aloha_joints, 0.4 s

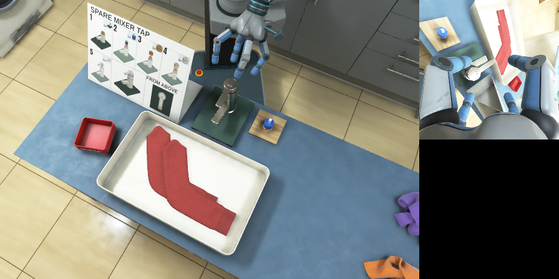R joints -92 113 -1 113 8 31 68, 473 -40 273, 51 -32 -79, -18 -95 27, 106, tips 0 -61 157, 64 0 157, 0 64 157, -64 0 157. Torso joints 577. Base. Camera 1047 -144 1057, -39 1 -92, 4 100 0
[-1.603, 1.977, -0.021, 1.968, 0.132, 0.546, 1.194, 0.66, 0.000, -0.061, 0.157, 0.064, 0.000, 0.157, 0.000, 0.064, 0.157, -0.064, 0.000, 0.157, 0.577, 0.000, 0.000, 0.000]

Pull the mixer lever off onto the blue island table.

[-1.285, 1.779, 0.241, 1.607, 0.031, 1.129, 0.871, 0.44, 0.000, -0.042, 0.157, 0.045, 0.000, 0.158, 0.000, 0.045, 0.158, -0.045, 0.000, 0.158, 0.577, 0.000, 0.000, 0.000]
